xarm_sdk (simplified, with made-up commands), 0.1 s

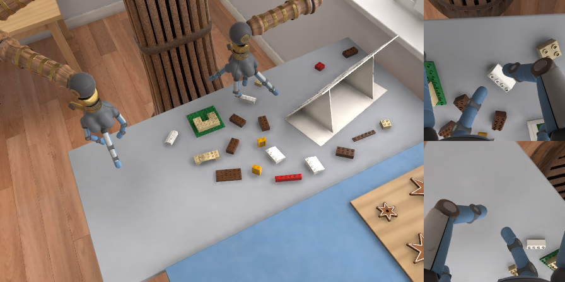R 389 -450 122, 0 0 -100, 5 100 0, 41, tips 0 -30 179, 146 0 157, 0 30 179, -146 0 157. L 358 125 62, 0 -1 -100, -68 73 -1, 44, tips 0 32 178, 143 0 160, 0 -31 179, -146 0 157. Base. Camera 1342 -357 1197, -56 18 -81, 42 90 -9
right.set_servo_cartesian([388.7, -449.6, 121.8, 179.9, 0.0, 177.3])
right.set_gripper_position(179)
right.move_thumb(0.0, -30.5, 178.6)
right.move_index(146.3, 0.0, 157.1)
right.move_middle(0.1, 30.3, 178.9)
right.move_ring(-146.2, 0.0, 157.2)
left.set_servo_cartesian([357.9, 124.8, 61.9, -179.6, -0.1, -137.2])
left.set_gripper_position(190)
left.move_thumb(0.0, 31.9, 178.4)
left.move_index(143.5, 0.0, 159.9)
left.move_middle(-0.1, -31.4, 178.7)
left.move_ring(-146.4, 0.0, 157.3)
base.move(0.0, 0.0, 0.0)

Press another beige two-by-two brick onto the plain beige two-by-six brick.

right.set_servo_cartesian([388.6, -449.3, 121.9, 179.9, 0.0, 177.3])
right.set_gripper_position(180)
right.move_thumb(0.0, -29.9, 178.7)
right.move_index(146.8, 0.0, 156.5)
right.move_middle(0.1, 30.7, 179.0)
right.move_ring(-146.8, 0.0, 156.5)
left.set_servo_cartesian([338.3, 177.8, 59.6, -180.1, -0.3, -148.4])
left.set_gripper_position(192)
left.move_thumb(0.0, 31.6, 178.5)
left.move_index(147.0, 0.0, 156.4)
left.move_middle(-0.1, -31.4, 177.9)
left.move_ring(-145.5, 0.0, 158.0)
base.move(0.1, 0.0, 0.0)
